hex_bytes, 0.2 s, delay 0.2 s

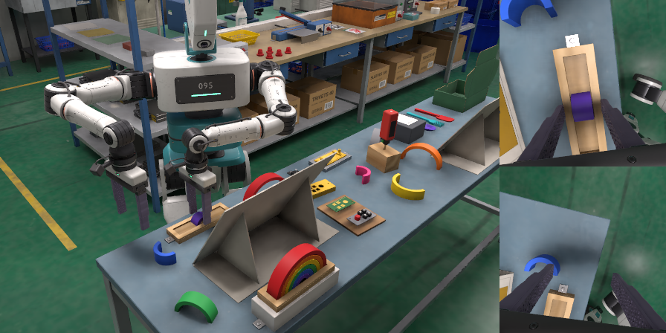R -330 749 1012, 0 100 0, -73 0 68, 100. L -157 826 1125, 0 100 0, -67 0 75, 62. Base. Camera 865, 0 50 87, 100 0 0

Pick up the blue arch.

88C6868008008008003807E982C65E800800800831800800800
